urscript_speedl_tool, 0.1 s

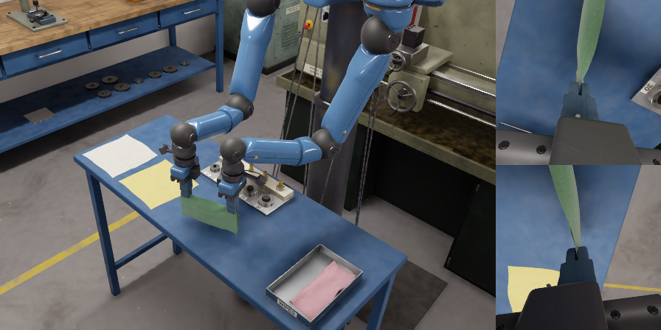R -170 1026 1230, 0 100 1, -44 0 -90, 2. L -20 1025 1157, 0 100 0, 44 -1 90, 2. Base. Camera 1141, 2 59 80, 100 -3 0

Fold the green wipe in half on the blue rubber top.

speedl(in_tool([0.000, 0.000, 0.000, 0.00, 0.00, 0.00]), a=5) # right
rq_move(255) # right
speedl(in_tool([0.000, 0.000, 0.000, 0.00, 0.00, 0.00]), a=5) # left
rq_move(255) # left
set_base([0.000, 0.000, 0.00])
